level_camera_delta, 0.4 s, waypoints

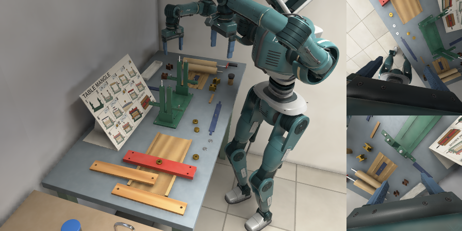R 0 701 1499, 3 100 1, -83 3 -56, 86. L 196 532 1146, 0 100 0, -44 0 90, 110. Base. Camera 952, 0 61 80, 100 0 0

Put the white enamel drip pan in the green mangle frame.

R418582582501553500500 L500500500 B500500500
